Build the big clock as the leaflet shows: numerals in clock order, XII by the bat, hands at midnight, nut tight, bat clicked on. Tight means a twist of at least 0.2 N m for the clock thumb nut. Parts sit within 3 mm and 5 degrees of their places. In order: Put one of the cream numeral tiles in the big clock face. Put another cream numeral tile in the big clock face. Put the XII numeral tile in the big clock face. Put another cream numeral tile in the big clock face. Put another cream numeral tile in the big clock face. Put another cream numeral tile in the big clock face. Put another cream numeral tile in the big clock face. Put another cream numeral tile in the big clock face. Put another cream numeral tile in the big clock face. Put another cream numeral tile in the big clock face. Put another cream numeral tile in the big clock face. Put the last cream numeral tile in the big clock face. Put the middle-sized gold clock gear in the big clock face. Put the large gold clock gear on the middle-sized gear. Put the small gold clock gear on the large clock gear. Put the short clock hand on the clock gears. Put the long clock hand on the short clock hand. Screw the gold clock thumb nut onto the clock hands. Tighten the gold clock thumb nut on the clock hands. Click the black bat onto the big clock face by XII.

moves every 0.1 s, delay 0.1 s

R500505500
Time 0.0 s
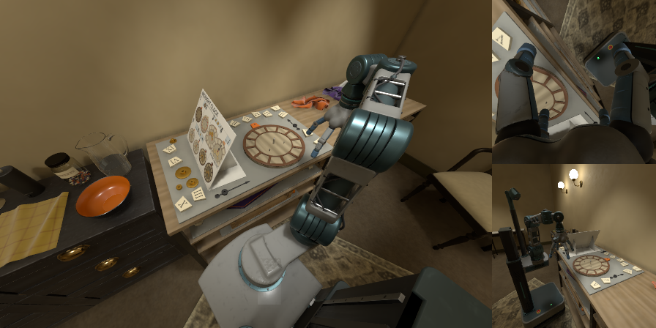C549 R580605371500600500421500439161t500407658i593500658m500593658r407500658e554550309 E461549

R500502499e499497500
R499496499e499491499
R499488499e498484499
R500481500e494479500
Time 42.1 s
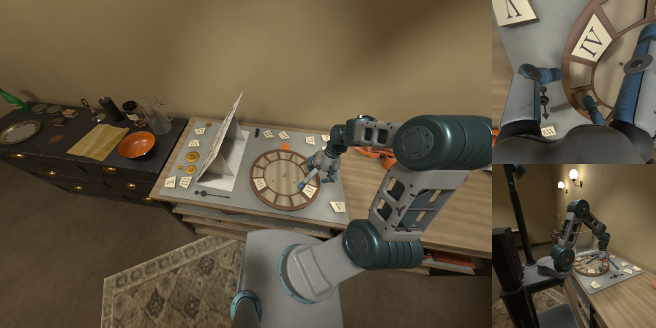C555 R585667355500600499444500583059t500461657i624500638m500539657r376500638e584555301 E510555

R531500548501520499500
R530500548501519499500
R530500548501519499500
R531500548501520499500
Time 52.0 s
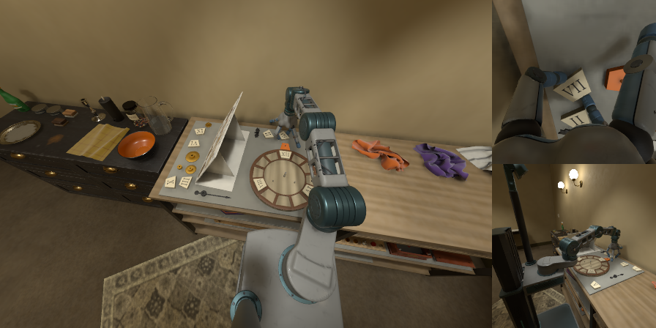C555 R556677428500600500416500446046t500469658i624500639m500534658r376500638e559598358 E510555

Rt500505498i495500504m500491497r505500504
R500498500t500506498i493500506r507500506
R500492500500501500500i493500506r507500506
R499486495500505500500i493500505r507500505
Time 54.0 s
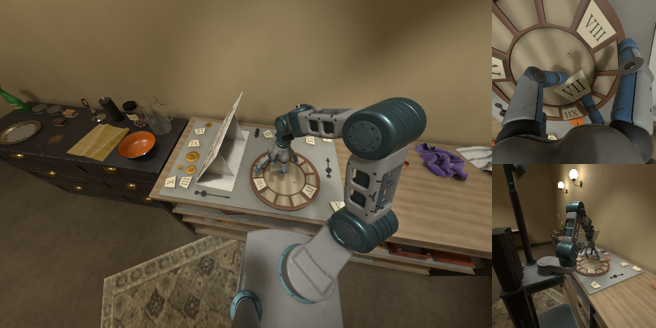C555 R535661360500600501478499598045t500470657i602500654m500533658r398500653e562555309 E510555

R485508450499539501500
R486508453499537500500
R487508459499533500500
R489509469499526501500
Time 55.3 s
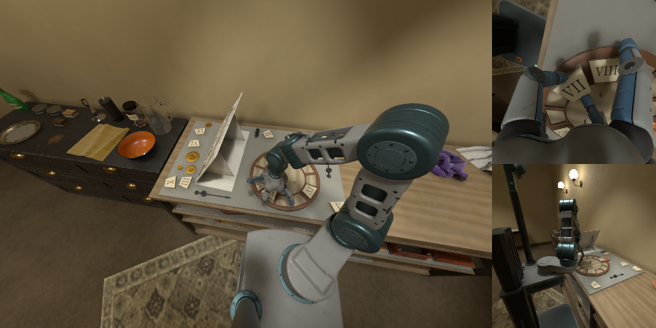C555 R526668331500600500553500585045t500470657i602500654m500533658r398500653e561551297 E510555

R500513499500501500500
R500511499
R500507500
R500504500t500503499m500494498
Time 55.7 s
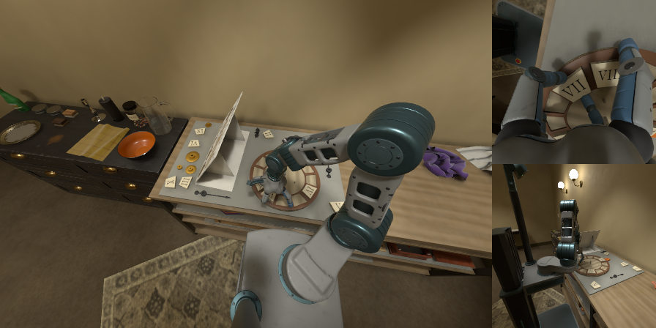C555 R526672331500600500554500584045t500470657i602500654m500533658r398500653e558552299 E510555

Rt500501500m500498500
Rt500499500m500501500
Rt500497500m500504500
Rt500496500m500505500
hold
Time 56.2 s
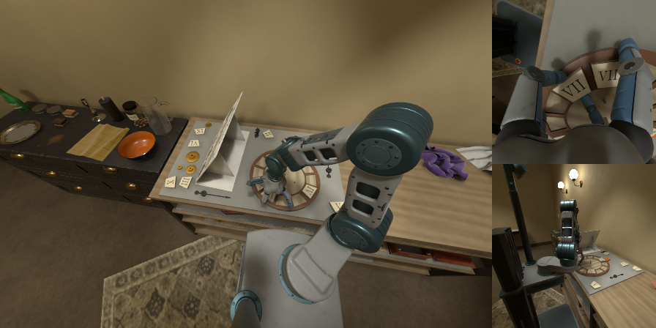C555 R526673331500600500554500584047t500468657i602500654m500534657r398500653e558552299 E510555

Rt500497500m500502500
Rt500497500
hold
Rt500498500
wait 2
R500495500t500496501i511500494m500501500r489500494
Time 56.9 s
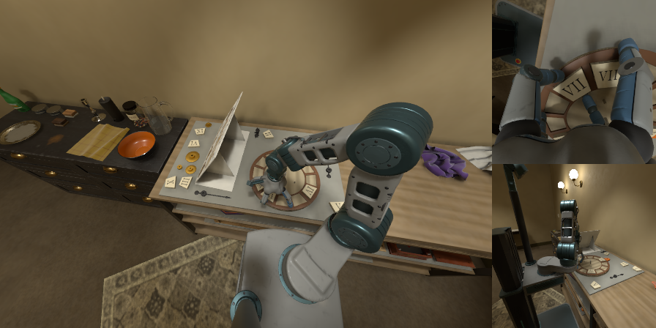C555 R526673331500600500554500584055t500464657i602500654m500537657r398500653e558552299 E510555

R500489503i514500491r484500490
R501487514500502500500t500498500i514500490r486500490
R502489528500504500500t500501500i510500492r489500491
R503494544500507500500t500501500i509500493r492500493
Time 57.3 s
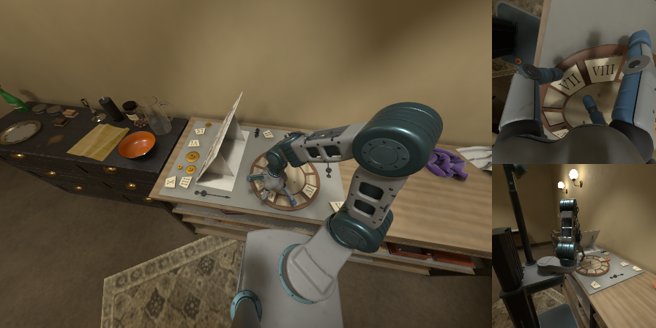C555 R526668335500600500556500583059t500461657i616500645m500538657r383500644e560551298 E510555

R503498555500508500500i507500495
R503499561500509500500e493515532
R504499563500510500500
R505499563501510500500r499500499
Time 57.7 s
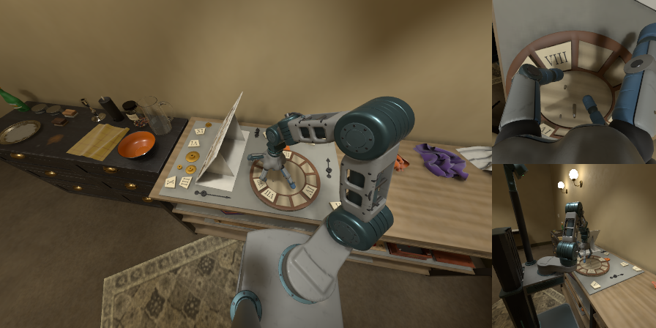C555 R528666358500600499565501576058t500461657i624500639m500538657r377500639e558555309 E510555

R504499564501510500500
R503500564501509499500
R504500564501509500500
R504501564501510500500
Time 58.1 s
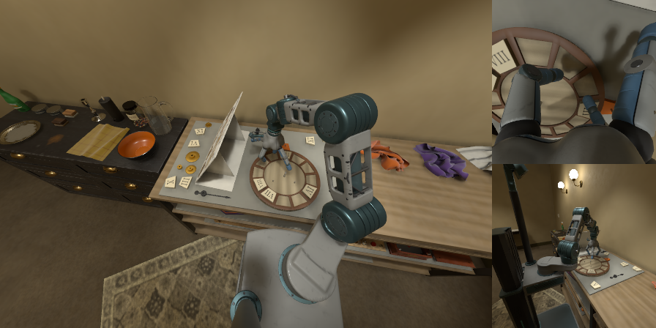C555 R530665384500600499575501566058t500461657i624500638m500538657r376500638e554563326 E510555

R504501564501510500500
R503501564502510500500
R503501563502509500500
R503501557501508500500
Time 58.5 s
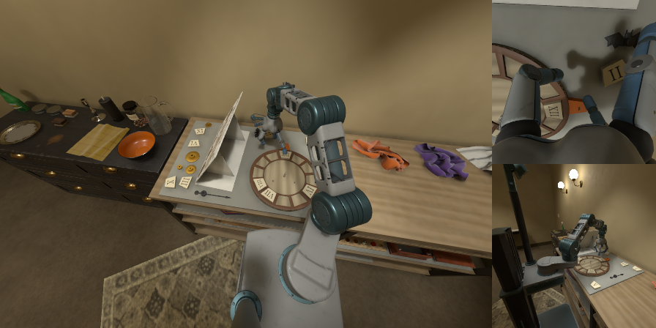C555 R532665411500600499584501554058t500461657i624500638m500538657r376500638e550575343 E510555

R502502549501507499500
R501506537502506499500
R500508524502504500500
R500507512501502500500
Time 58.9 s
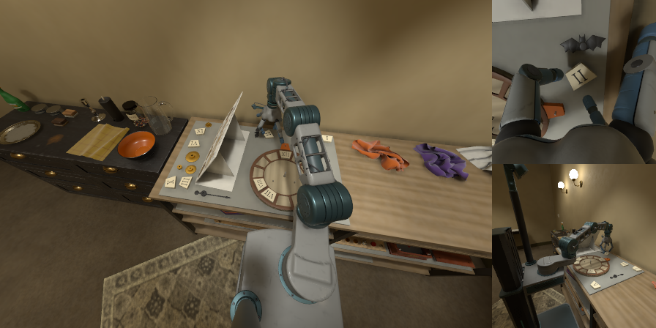C555 R534666429500600499589500546058t500461657i624500638m500538657r376500638e544592358 E510555

hold
hold
hold
hold
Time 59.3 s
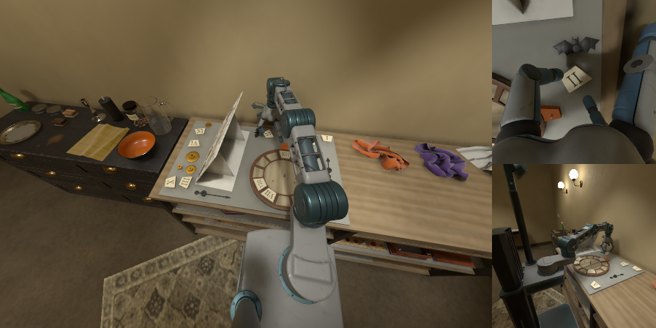C555 R533667431500600500589500545058t500461657i624500638m500538657r376500638e543596360 E510555

R499513500
R499524500500499500500
R500526500e501510502
R500518500e502508501
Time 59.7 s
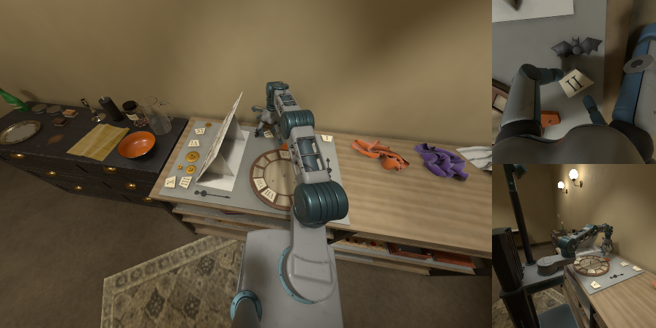C555 R533673431500600500589500546058t500461657i624500638m500538657r376500638e543598360 E510555

R500509500
hold
hold
Rt500506500m500494500
Rt500501500m500498500
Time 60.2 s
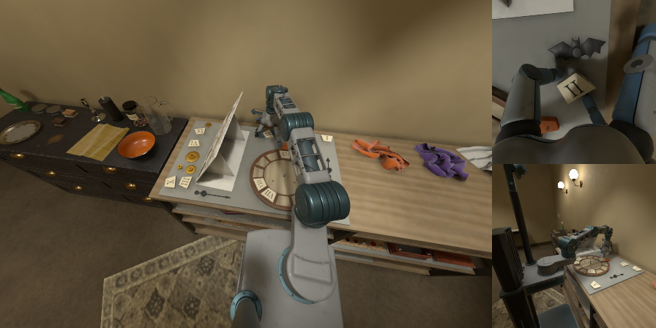C555 R533676431500600500589500546058t500461657i624500638m500538657r376500638e543601361 E510555

Rt500504499i498500502m500493498r503500503
Rt500505500i500500499m500495500r499500500
Rt500504500
Rt500499501m500502501
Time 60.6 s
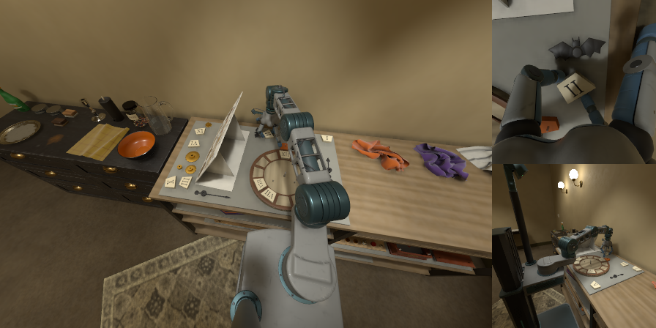C555 R533676431500600500589500546047t500466657i623500639m500532657r377500639e543601361 E510555

Rt500501499i499500500m500497499r501500501
Rt500504498i496500504m500493497r505500504
Rt500506498i493500506m500491497r507500506
R500495500i493500505r507500506
R501489498i493500505m500493498r507500505
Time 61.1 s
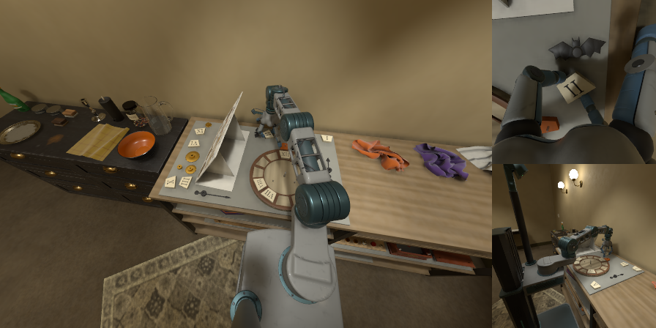C555 R533676431500600500589500546045t500468657i620500641m500531657r380500642e543601361 E510555

R507485491i493500505r507500505
R514485482i493500505r507500505
R524487470i493500505r507500505
R529491460i493500505r507500505
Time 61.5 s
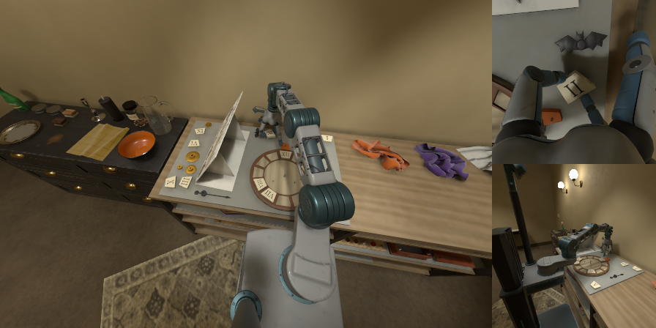C555 R536671428500600500589500546045t500468657i612500648m500532657r388500648e547593357 E510555

R533493454i493500504r504500503
R534493453
R534495453499499500500r498500499
R534498453i498500501r496500497
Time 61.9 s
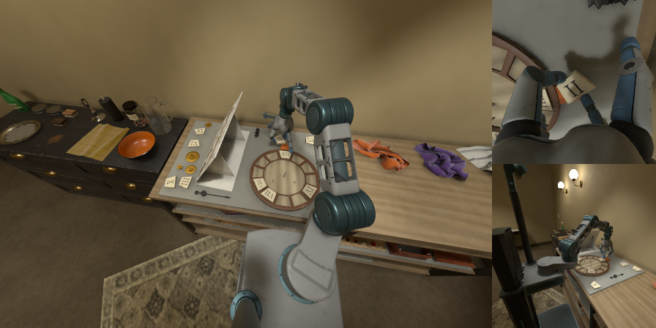C555 R549667410500600501589499546045t500468657i604500653m500532657r394500652e559576343 E510555

R534500453r495500496e527477463
R534500453e527480462
R535499453
R534499454
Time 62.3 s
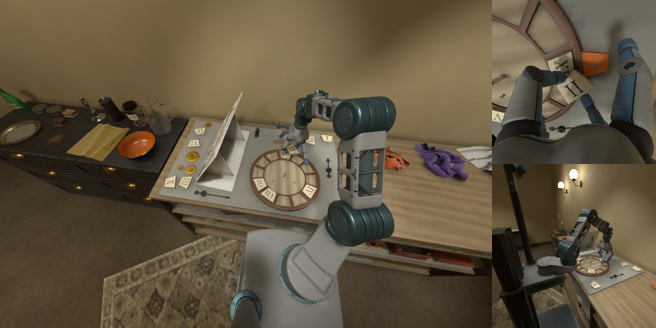C555 R563666390500600501588499547045t500468657i602500654m500532657r389500649e569566328 E510555

R530500458
R526501464
R519504474
R512507483
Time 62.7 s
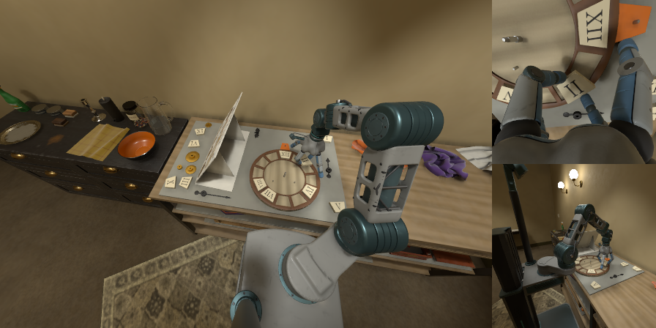C555 R575666373500600501588499547045t500468657i602500654m500532657r389500649e577559314 E510555

R506507492
hold
hold
hold
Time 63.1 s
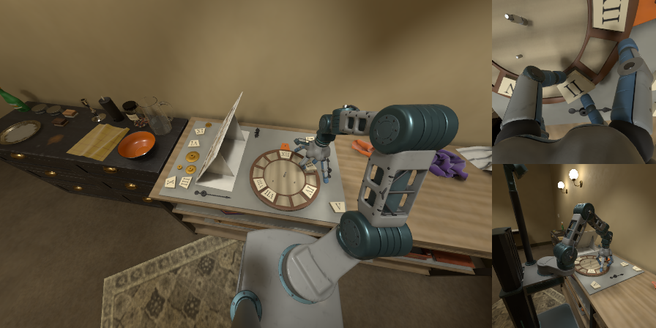C555 R579668368500600500588500547045t500468657i602500654m500532657r388500649e579558312 E510555

hold
R500506500
R500511500500501500500
R499513500
R499511500
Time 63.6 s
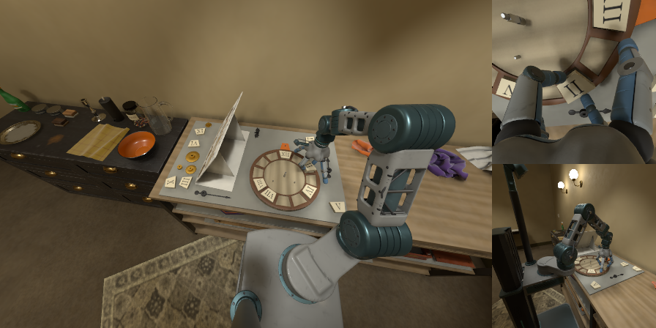C555 R579670368500600500589500546045t500468657i602500654m500532657r388500649e579559313 E510555

R500507500
R501504500t500503499m500494498
Rt500501500m500498500
Rt500499500m500501500
